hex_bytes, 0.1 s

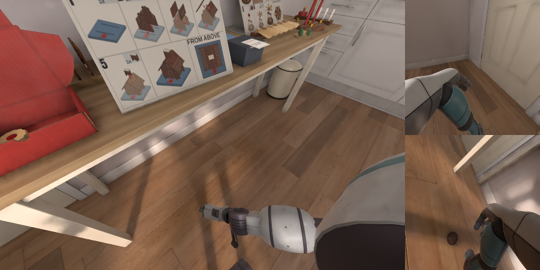R 60 909 227, 10 92 37, -97 0 26, 36, tips 23 19 140, 23 96 142, 9 55 93. L -521 559 -144, -21 84 50, 88 -5 47, 119, tips 21 14 152, 30 -130 154, 6 -130 154. Base. Camera 1058, 0 76 66, 100 0 0

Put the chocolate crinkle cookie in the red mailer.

82185E8D68747E4910B37800800800800800800800800800800800800800800800000800800800800800800800800800800800800
